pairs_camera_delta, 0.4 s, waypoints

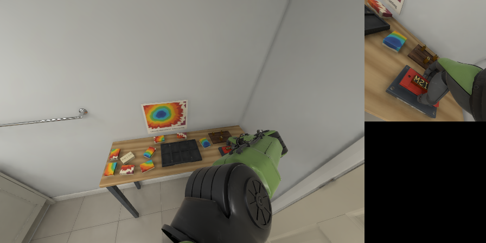R 365 201 915, 9 76 64, -17 -63 76, 43, tips 14 16 124, 24 74 125, 6 75 124, -10 43 56. Base. Head -60 40. Camera 784, 0 -77 -64

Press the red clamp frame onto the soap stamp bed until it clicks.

position x=+0 y=+4 z=+1 rotation rx=-0.2 ry=-0.1 rz=+0.2 grip=-15 thumb thumb_x=+5 thumb_y=+43 thumb_z=-15 index index_x=-2 index_y=-22 index_z=-6 middle middle_x=-1 middle_y=-18 middle_z=-6 ring ring_x=+0 ring_y=+0 ring_z=+0 | base forward=+0 left=+0 turn_left=+0.0
